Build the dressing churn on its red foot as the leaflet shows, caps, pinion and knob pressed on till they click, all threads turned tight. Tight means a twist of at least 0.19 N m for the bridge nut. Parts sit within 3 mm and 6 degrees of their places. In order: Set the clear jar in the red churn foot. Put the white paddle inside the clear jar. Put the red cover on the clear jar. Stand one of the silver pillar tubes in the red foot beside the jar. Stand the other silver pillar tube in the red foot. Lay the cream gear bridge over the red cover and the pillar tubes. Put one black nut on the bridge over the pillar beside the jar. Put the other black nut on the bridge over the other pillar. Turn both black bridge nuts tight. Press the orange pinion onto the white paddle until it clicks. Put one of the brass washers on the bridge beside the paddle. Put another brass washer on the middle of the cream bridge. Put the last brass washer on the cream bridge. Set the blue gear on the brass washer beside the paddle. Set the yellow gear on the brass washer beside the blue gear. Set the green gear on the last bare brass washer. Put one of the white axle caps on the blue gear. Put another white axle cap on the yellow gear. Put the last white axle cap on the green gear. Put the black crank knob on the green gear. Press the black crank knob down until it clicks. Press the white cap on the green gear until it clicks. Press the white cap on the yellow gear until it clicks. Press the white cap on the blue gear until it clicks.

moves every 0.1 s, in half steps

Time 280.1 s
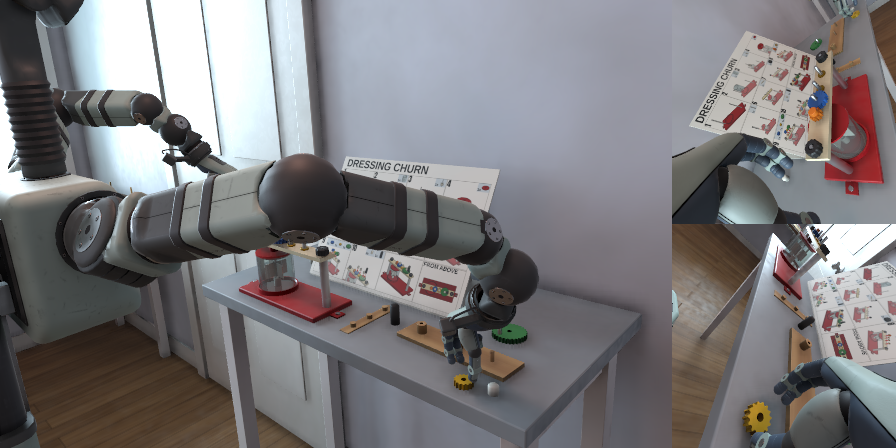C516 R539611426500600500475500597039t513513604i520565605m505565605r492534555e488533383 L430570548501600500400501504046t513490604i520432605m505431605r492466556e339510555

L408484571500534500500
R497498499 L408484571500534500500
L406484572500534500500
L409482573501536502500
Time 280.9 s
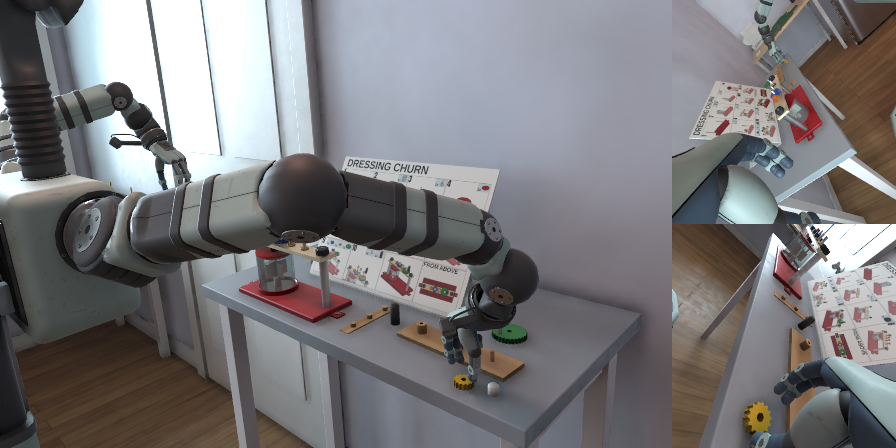C516 R539611426500600500475500597039t513513604i520565605m505565605r492534555e488533383 L391564578502600500414501552046t513490604i520432605m505431605r492466556e319519552

L438486548501522502500
L461490531503514501500
L483494514
L494498502501502502500
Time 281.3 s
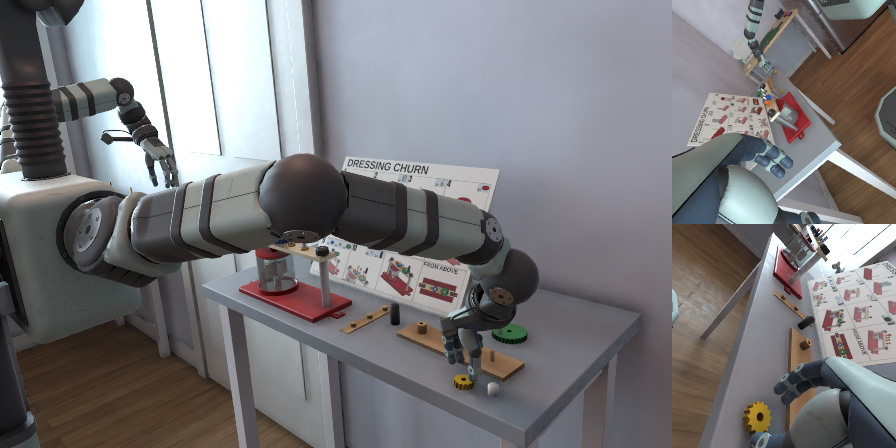C516 R539611426500600500475500597039t513513604i520565605m505565605r492534555e488533383 L384562584502600501419501559046t513490604i520432605m505431605r492466556e323512551

L497500499
hold
R497502499
R496508498
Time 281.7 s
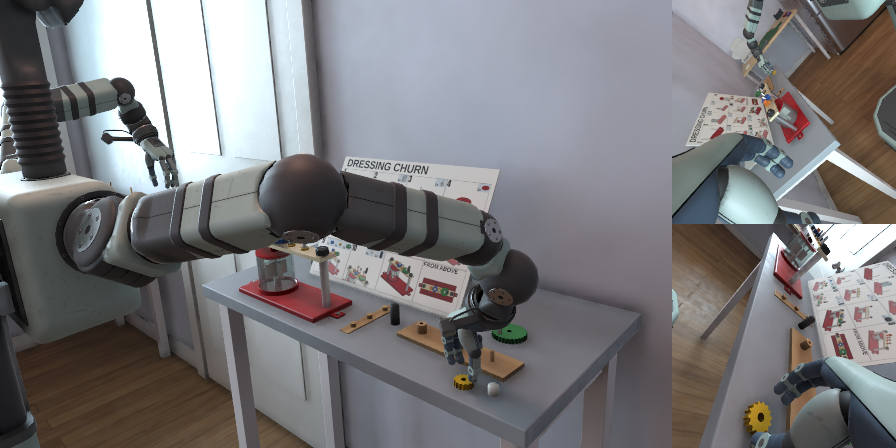C516 R539612426500600500475500597039t513513604i520565605m505565605r492534555e488533383 L384562584501600501419500559046t513490604i520432605m505431605r492466556e324512551

R496512498500502500500
R497516499
R497516499t500503500i500497500m500496500
R497514499t500505500i500495500
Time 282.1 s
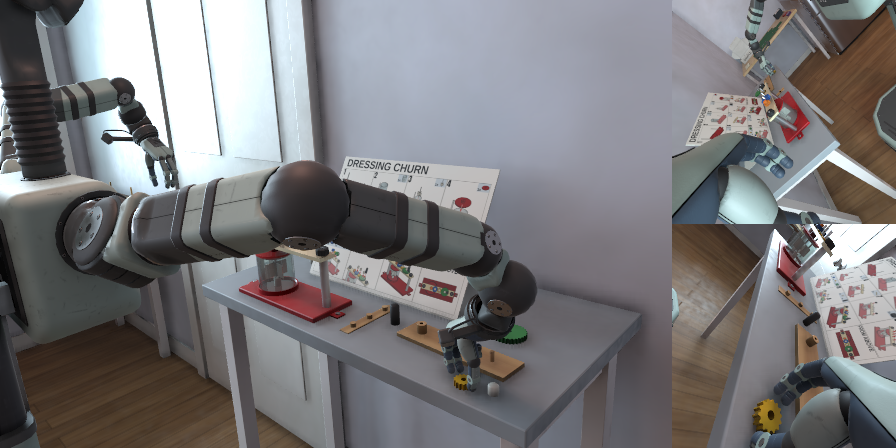C516 R539616426500600500476500597036t513514604i520564605m505563605r492534555e488535383 L384562584501600501419500559046t513490604i520432605m505431605r492466556e324512551

R497510499t500501500i500500501m500499500
R497506499t500505500i500498500m500498499
R499502498t500500501i500499500m500499500
R499502498t500501500
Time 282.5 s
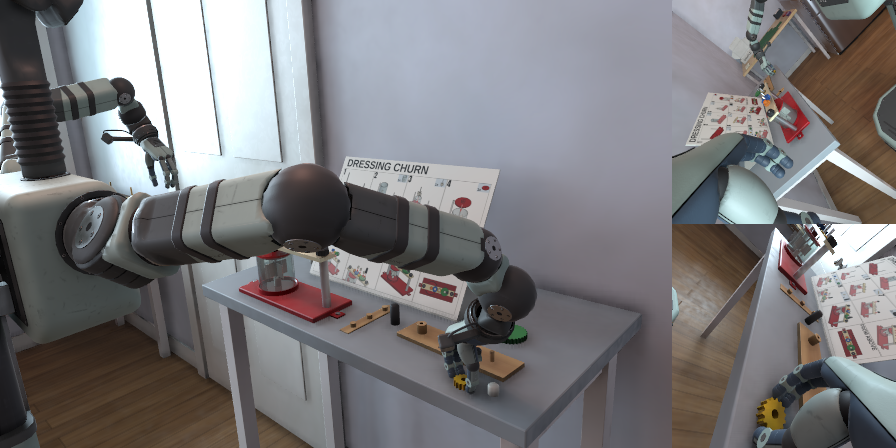C516 R539617426500600500476500597031t513518605i520562605m505561605r492534555e488535383 L384562584501600501419500559046t513490604i520432605m505431605r492466556e324512551

Rt500506499i500495500m500496500r500500499
Rt499500500i500499500m501500500r500500501
Rt500503500i500497500m500497500
Rt500503500i500495500m500495500r500500501
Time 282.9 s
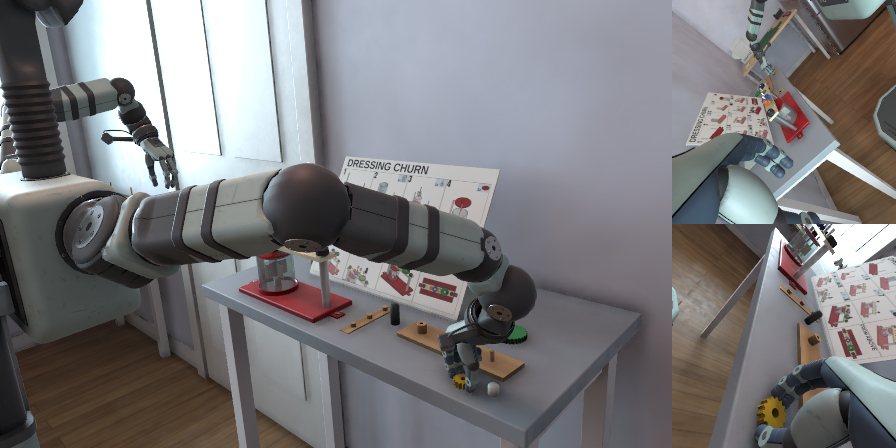C516 R539617427500600500476500597027t513520604i520560605m506558605r492534556e488535383 L384563584501600501419500559046t513490604i520432605m505431605r492466556e324512551

hold
Rt500504500i500494500m500495500
Rt500499500i500494500m500501500
Ri500494500
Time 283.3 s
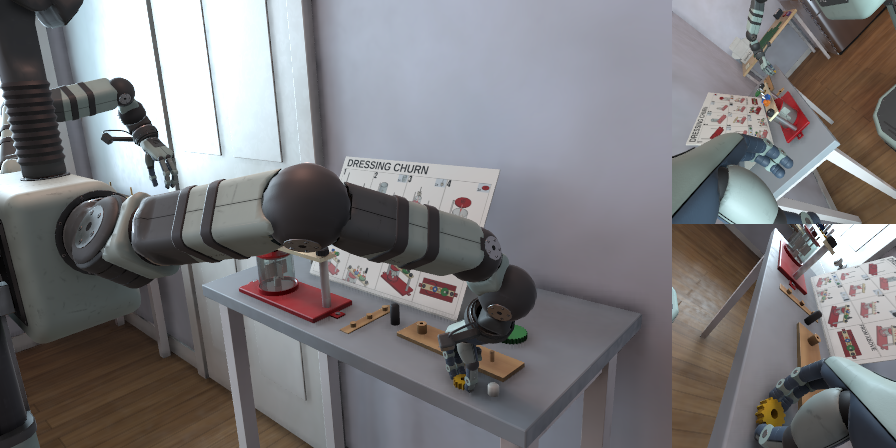C516 R539617427500600500476500597023t513520605i520556606m505556606r492534556e488535383 L384563584501600501419500559046t513490604i520432605m505431605r492466556e324512551

Rt500504499i499498499m500497499r500500499
Rt501511498i499496498m500494498r500500498
Rt501517496i499494497m500492497r500500497
Ri499493498
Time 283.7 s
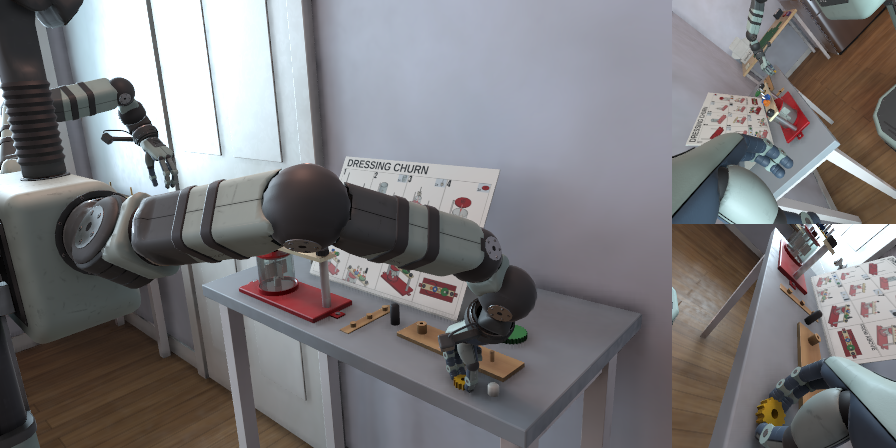C516 R539617426500600500476500597020t513522604i520555605m506555605r492534554e488535383 L384562584501600501419500559046t513490604i520432605m505431605r492466556e324512551

Rr500500498
Rt501514496r500500498
Rr500500498
hold
Rm499493498r500500498
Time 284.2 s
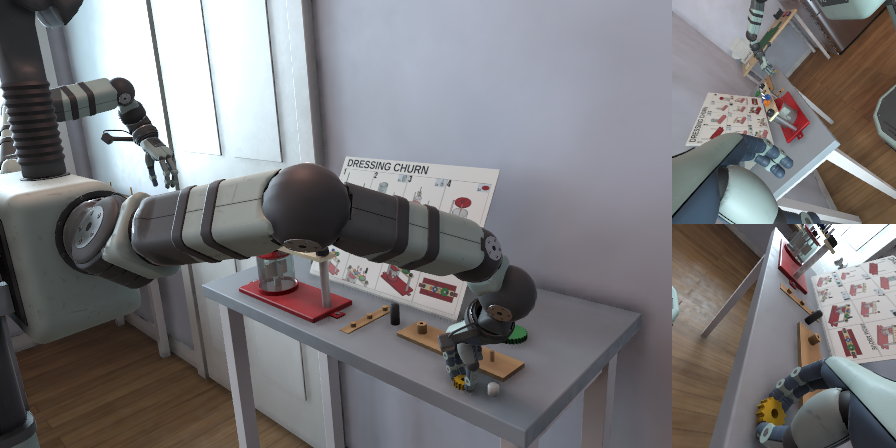C516 R539617426500600500476500597020t513522604i520555605m506555605r492534551e488535383 L384562584501600501419500559046t513490604i520432605m505431605r492466556e324512551

R496492501
R493474504
R485458517500506500500r500501498e488490482
R468450535500512500500
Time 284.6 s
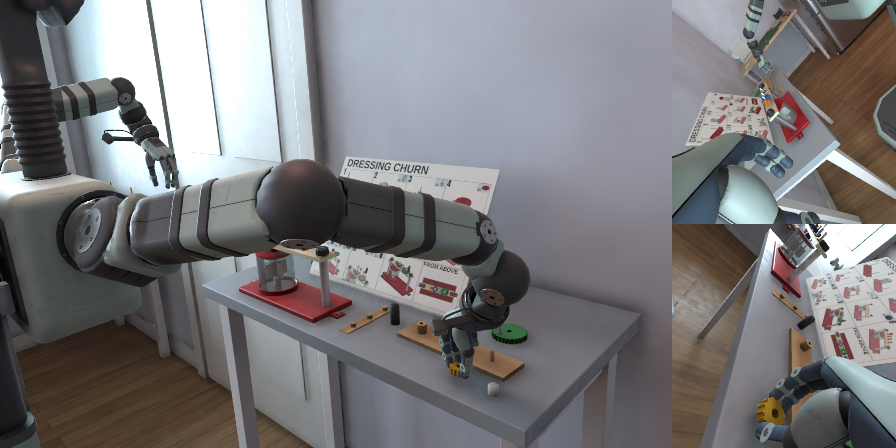C516 R537611429500600500479500598020t513522604i520555605m505555605r492535549e487534381 L384562584501600501419500559046t513490604i520432605m505431605r492466556e324512551

R451450557500520500500
R440452576500526500500e478522459
R432454589500528500500r500501499e487542470
R430456590500528500500e497540485
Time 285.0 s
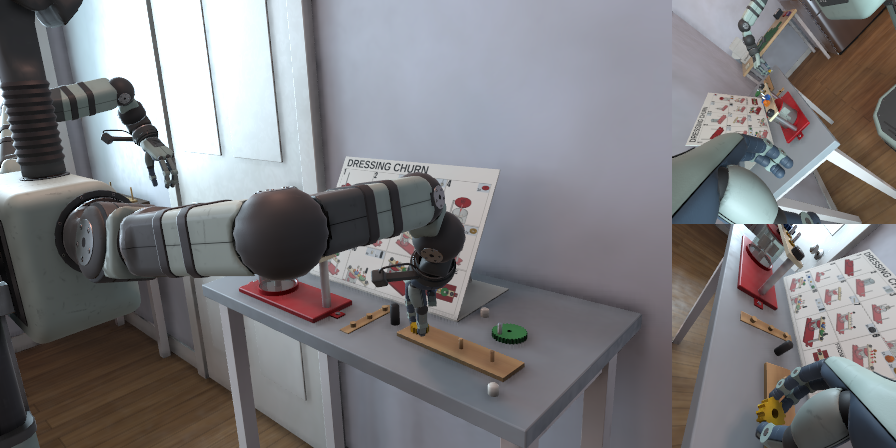C516 R523601446500600499498501600020t513522604i520555605m505555605r492536548e483539373 L384562584501600501419500559046t513490604i520432605m505431605r492466556e324512551

R432456586500530500500e504514502
R431454587500530500500e511482519
R429454588501530502500e514456532
R429456588501530502500
